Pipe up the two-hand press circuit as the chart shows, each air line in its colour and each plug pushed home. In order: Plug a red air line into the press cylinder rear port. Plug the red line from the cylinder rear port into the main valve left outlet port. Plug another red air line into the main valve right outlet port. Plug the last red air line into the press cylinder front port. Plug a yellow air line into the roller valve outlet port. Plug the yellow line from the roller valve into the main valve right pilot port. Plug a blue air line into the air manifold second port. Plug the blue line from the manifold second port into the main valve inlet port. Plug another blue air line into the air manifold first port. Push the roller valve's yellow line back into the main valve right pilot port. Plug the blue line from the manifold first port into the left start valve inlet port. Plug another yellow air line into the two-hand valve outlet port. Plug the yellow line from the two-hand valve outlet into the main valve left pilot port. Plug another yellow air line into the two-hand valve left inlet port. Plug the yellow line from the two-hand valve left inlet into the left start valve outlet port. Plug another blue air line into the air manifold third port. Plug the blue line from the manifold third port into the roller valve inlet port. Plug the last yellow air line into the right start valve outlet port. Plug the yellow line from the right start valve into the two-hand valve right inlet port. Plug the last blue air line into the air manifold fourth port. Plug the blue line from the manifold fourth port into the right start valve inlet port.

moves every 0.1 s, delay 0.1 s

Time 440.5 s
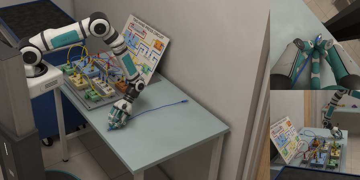C534 R473836664451570449447522582006t500488647i510497645m508509647r496509645l491495645e458701687

R499475500
R499464500t500501500i501500501m499500500r498500501l498501501
R499473500t500503499i498501499m497497498r500497499l503502499
R499490500t500506497i494502497m495493496r503493496l507504496
Rm494492495
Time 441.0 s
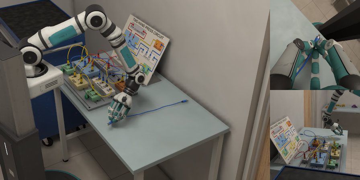C534 R473824664451571449447522582008t500488647i510497646m507510647r494511647l489495647e454691687

Rt500502499i499500500m499498499r500498499l502501499
Rt500505497i495502497m496494496r503493496l507503496
Rt500506497i494502497m495494496r504493496l508503496
Ri493502496m495493495
R498499500
